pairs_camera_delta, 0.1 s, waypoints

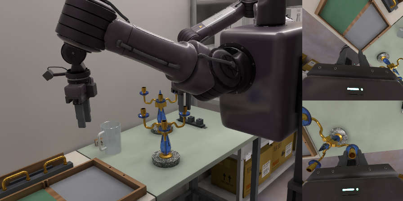R 138 31 1275, 2 96 28, 76 -20 62, 31. L -197 60 921, 6 95 31, 15 -31 94, 35. Base. Camera 638, -6 -95 -30

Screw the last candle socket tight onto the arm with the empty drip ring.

R: position x=+0 y=+0 z=+0 rotation rx=-0.3 ry=-13.6 rz=-4.0 | L: position x=+0 y=+0 z=+0 rotation rx=+0.0 ry=+0.0 rz=+0.0 | base forward=+0 left=-1 turn_left=+0.0
